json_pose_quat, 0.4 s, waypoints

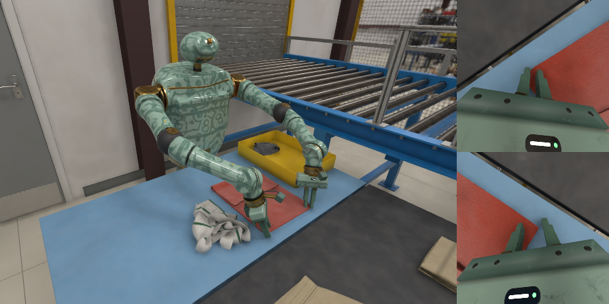R 697 -118 17, 28 26 -92, 69 -72 0, 36. L 701 110 17, 24 -25 -94, -72 -69 0, 12. Base. Camera 1118 -648 655, -68 56 -46, 63 78 3
{"right": {"position": [0.697, -0.118, 0.017], "rotation": [0.072, -0.911, -0.365, -0.180], "gripper": 0.036}, "left": {"position": [0.701, 0.110, 0.017], "rotation": [0.071, 0.906, -0.386, 0.161], "gripper": 0.012}, "base": [0.000, 0.000, 0.000]}

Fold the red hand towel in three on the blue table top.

{"right": {"position": [0.692, -0.113, 0.013], "rotation": [0.069, -0.911, -0.366, -0.177], "gripper": 0.000}, "left": {"position": [0.697, 0.107, 0.012], "rotation": [0.068, 0.906, -0.386, 0.159], "gripper": 0.006}}
